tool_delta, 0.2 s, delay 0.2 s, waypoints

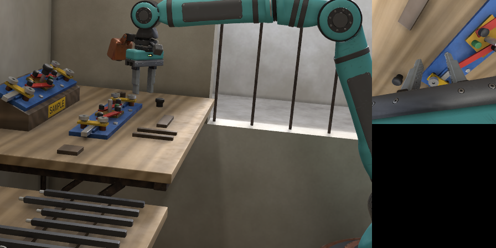R -105 366 1843, 0 100 -1, -74 -1 -67, 44. Camera 447, 2 24 97, 100 -7 0

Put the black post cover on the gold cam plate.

R444390499501499433500
